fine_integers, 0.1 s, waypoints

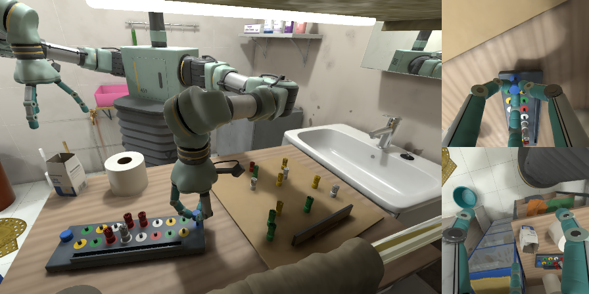R 449 -81 202, 0 0 -100, 0 100 0, 142, tips 0 -82 147, 71 41 147, -71 41 147. L 496 420 59, 0 0 -100, 54 84 0, 15, tips 0 14 145, 14 -8 146, -13 -7 146. Base. Camera 784 590 413, -81 -32 -48, -38 92 3
44870,-8088,20193,-7,-31399,31,14210,0,-8183,14668,7070,4081,14674,-7070,4080,14674,49635,42018,5904,-8804,-30148,-32,1455,0,1443,14511,1404,-821,14604,-1316,-746,14622,0,0,0

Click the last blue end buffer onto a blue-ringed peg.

44854,-8077,20203,-5,-31413,12,14210,0,-8180,14669,7067,4080,14675,-7068,4079,14675,49736,42096,4621,-8858,-30140,67,1238,0,-660,13301,-1579,719,12402,1621,937,12292,18,-27,-8
